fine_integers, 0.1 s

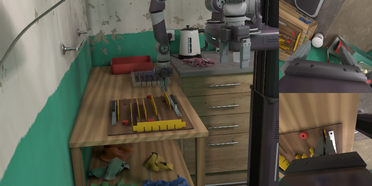R 355 -149 58, 0 0 -100, -100 0 0, 10. L 187 433 317, -1 0 -100, -35 94 0, 94. Base. Camera 560 1507 571, -4 -95 -30, -100 6 -6
35523,-14853,5831,-22246,22158,60,989,18667,43335,31747,5588,-30855,39,9400,0,0,0

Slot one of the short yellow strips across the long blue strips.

35502,-14835,5105,-22249,22171,0,995,18661,43373,31730,5588,-30853,46,9400,1,0,0
